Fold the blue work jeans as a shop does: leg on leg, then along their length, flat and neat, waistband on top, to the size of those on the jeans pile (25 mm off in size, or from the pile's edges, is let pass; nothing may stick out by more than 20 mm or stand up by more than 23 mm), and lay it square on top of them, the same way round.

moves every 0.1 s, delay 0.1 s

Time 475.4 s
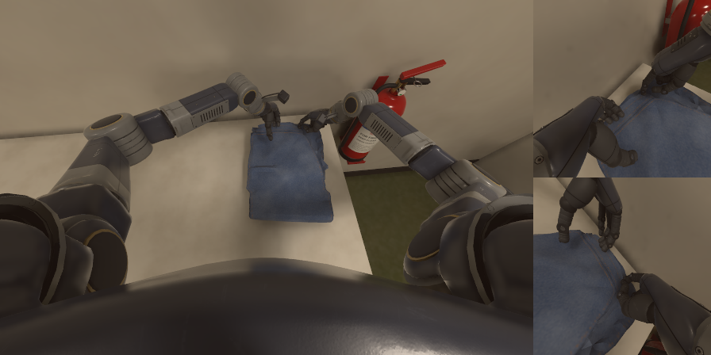C567 R544658362495598480449514585000t533578595i529610621m505540564r490537559l478537554e601595284 L507649361521593469470476408064t515493625i521414625m504413625r488412622l472411609e425587307 E500566

Ri498500501 L499505500
L499505500
L499505501
L499505501
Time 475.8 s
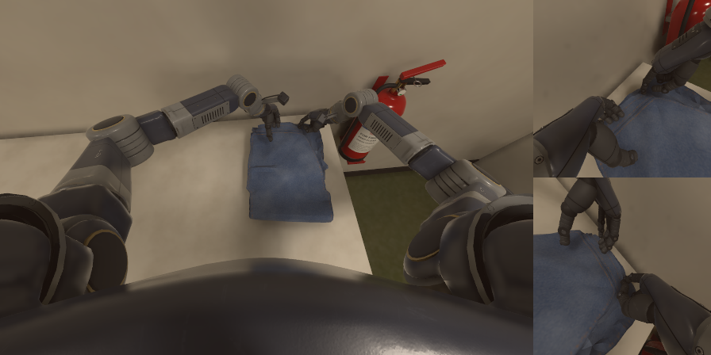C567 R544657362495598480450514585000t533578595i529609622m505540564r490537559l478537554e601595284 L507651362521593469470476408064t515493625i521414625m504413625r488412622l472411609e425588306 E500566

L499505501
L499505501
L499505500
L499505500
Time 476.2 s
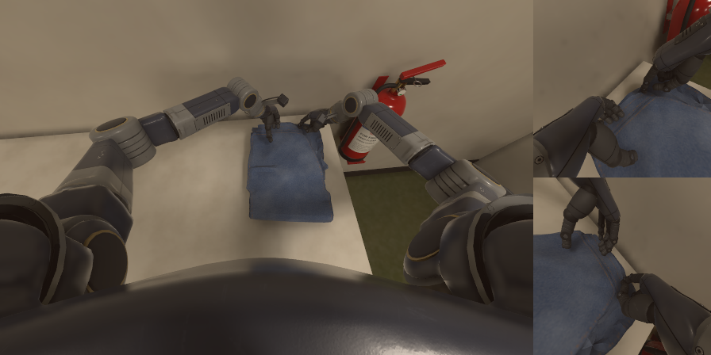C567 R544657362494598480450514585000t533578595i529609622m505540564r490537559l478537554e601595284 L507653362521593469470476408064t515493625i521414625m504414625r488413622l472411609e426589306 E500566

Ri498501499 L499505500m500499501
L499505499
L499506499i500499500r499500499
L499507499m499498501
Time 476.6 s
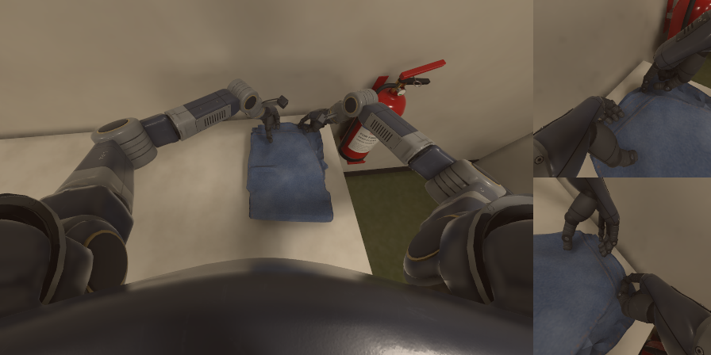C567 R544658362495598480450514585000t533578595i529610621m505540564r490537559l478537554e601595284 L507654363521593470470477407063t515493625i521414625m505415625r488413622l472411609e426589306 E500566

L499507498
Ri499500501 L499508498499500501500i500498500m499497501
R499500500500500500500 L499500500499500500500m499496501r499498501
L499499499
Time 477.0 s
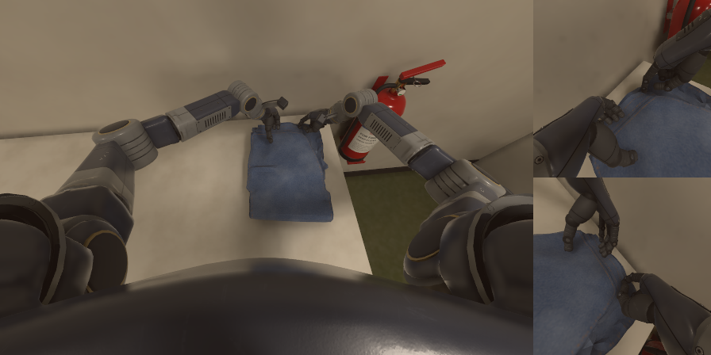C567 R544658362495598480450514585000t533578595i528610621m505540564r490537559l478537554e601595285 L507655363521593471470478407063t515493625i521415625m505415625r488414621l472411609e426590306 E500566

Li500497500
Lm499496501
Lm499495501r500499500
R500502499 Li500498501
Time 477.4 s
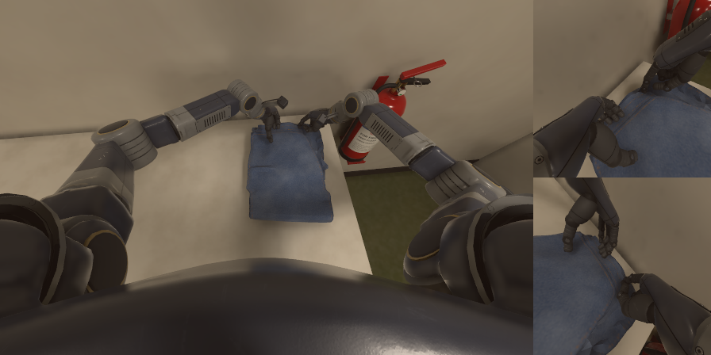C567 R544657362494598481449513585000t533578595i528609622m505540564r490537559l478537554e601596283 L507654363522593470470477407064t515493625i521414625m504415625r487413622l472411609e426590305 E500566

L498502498499500501500m499495501
Ri500501499 L497503498r501499500
Ri500502499 L496503499i501499500
L495503499
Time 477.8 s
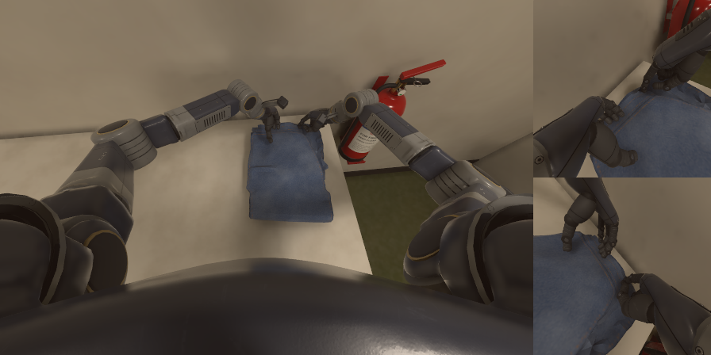C567 R544657362494598481449513585000t533578595i528609622m505540564r490537559l478537554e601595284 L507654362521593470470477407065t515493625i521413626m504413626r487412622l472411609e426590306 E500566

L494504499i500499499
L493504499i500500499
Ri500501500 L493504499m498496500
L493504499r500501500
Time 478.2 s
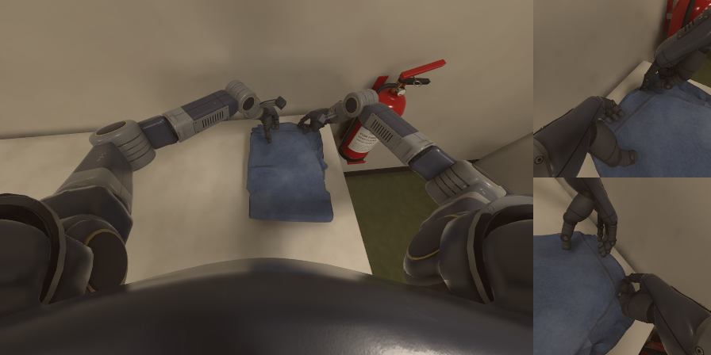C567 R544657362494598481449513585000t533578595i529610621m505540564r490537559l478537554e601596284 L506654362522593470470477407065t515493625i522412625m505413626r488412622l472411609e425590305 E500566

L494504499i499500500m498497500
L493504499i499501500
Ri499500500 L493503499m498498501
Lr499501500
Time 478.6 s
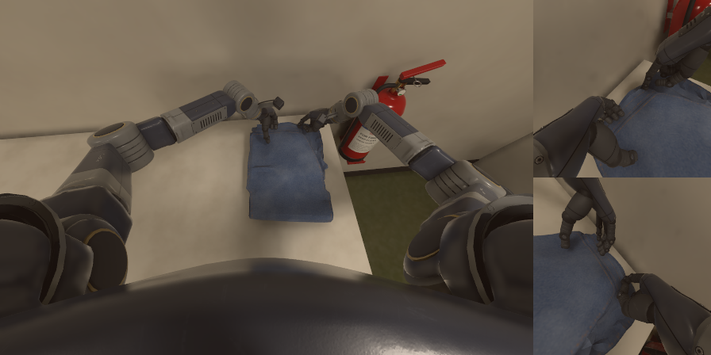C567 R544657362494598481449513585000t533578595i529611621m505540564r490537559l478537554e601595284 L505655362522593470469477408066t515493625i521412625m505412625r488412622l472411609e424590304 E500566

Ri499499500 Li499501500m498499501
Lm498500500
hold
hold
R500500499i499499500 L497503498m499500501
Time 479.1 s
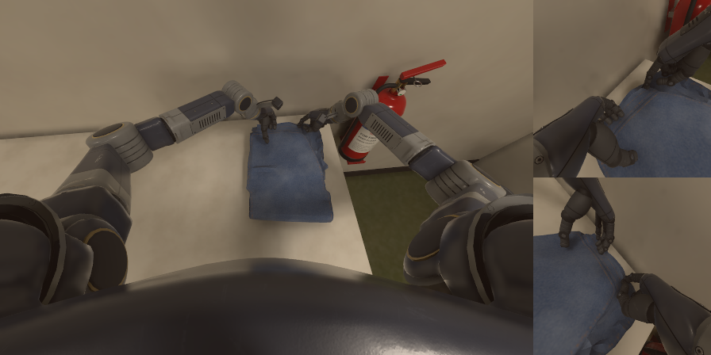C567 R544657362494598481449513585000t533578595i529610621m505540564r490537559l478537554e601595284 L504655362522593470470477407065t515493625i521413625m503412625r487413622l472411609e423590304 E500566

R500497499498500498500
R500494500497501497500 Lm499501501
R501490500
R501488500498500498500i499498501
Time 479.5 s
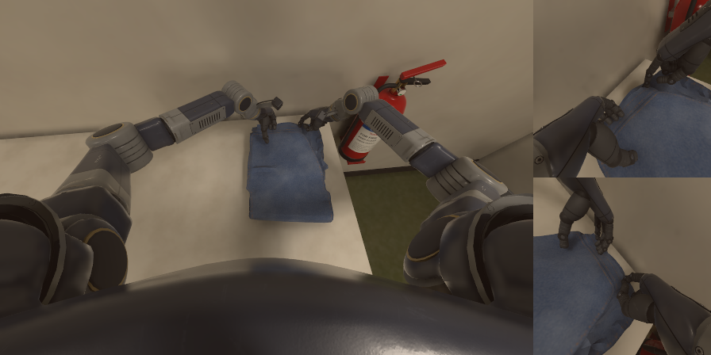C567 R544655362496598479450517585000t533578595i529610621m505540564r490537559l478537554e601594285 L504655362522593470470477407065t515493625i521414625m504413626r487413622l472411609e423590304 E500566

R502487500 Li500500501
R503486500499500499500i500500501
R504486500
R504487499i501501500 Lm500501500
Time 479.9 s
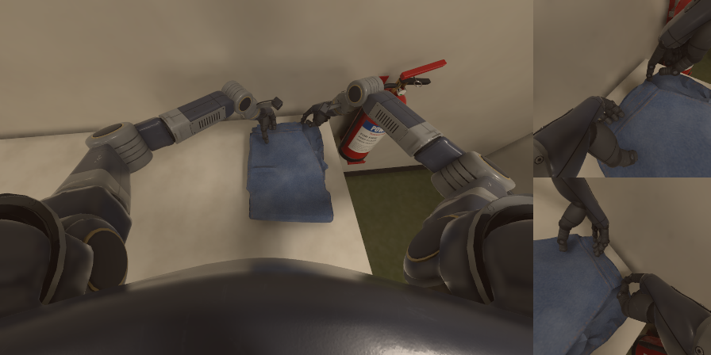C567 R546649362498597477450519585000t533578595i528610622m505540564r490537559l478537554e603591286 L504655362521593470470477407064t515493625i521414626m503413626r487413622l472411609e423590304 E500566

R505488499
R506489499
R506490498e505493500 Li500499500
R505493498 Li500499499
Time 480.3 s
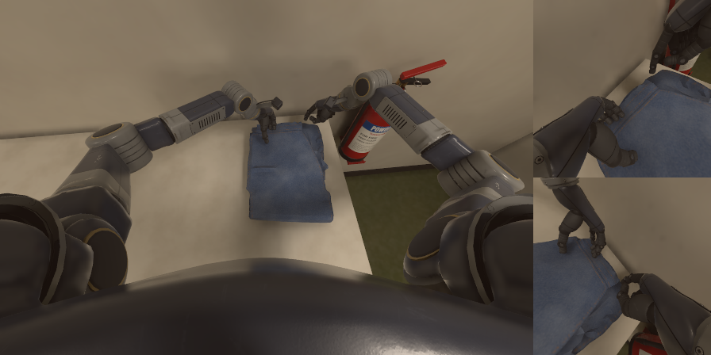C567 R548645362497597477451519585000t533578595i529610622m505540564r490537559l478537554e604589286 L504655362521593470470477407064t515493625i521414626m504413625r487413622l472411609e423590304 E500566

R503496498
R501498499
Lm499500500
hold
Li500499500
